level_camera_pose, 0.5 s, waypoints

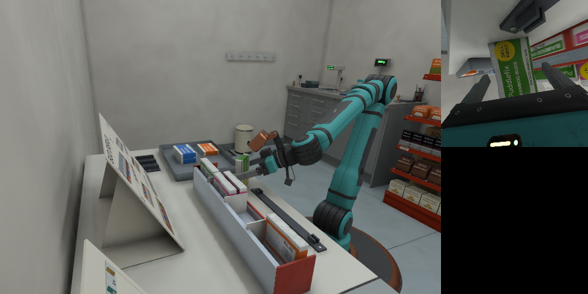R 100 386 873, -84 46 27, -31 0 -95, 110. Base. Camera 455, 1 33 94, 100 -3 0
R525597468416546527469500405110 B500500500

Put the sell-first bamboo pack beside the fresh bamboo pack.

R526596469427566481526500403110
